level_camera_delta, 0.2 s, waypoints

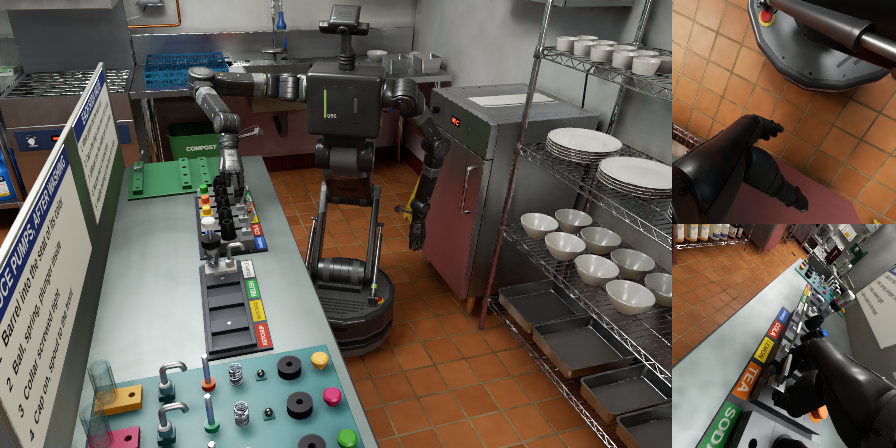R -309 736 1481, -3 100 -3, 26 -2 -97, 23, tips 14 27 124, 23 65 125, 7 66 124, -10 42 58, -21 41 52. L 400 1276 2101, 12 68 72, 11 -73 67, 96, tips 15 12 123, 21 -106 124, 4 -106 125, -13 -107 122, -28 -104 102. Base. Camera 1705, 1 50 87, 100 -2 0

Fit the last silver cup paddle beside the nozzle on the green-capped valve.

R497471499500500500501t501500500i500500500m499500501r500500503l500499504 L500500500500500500500 B500500500
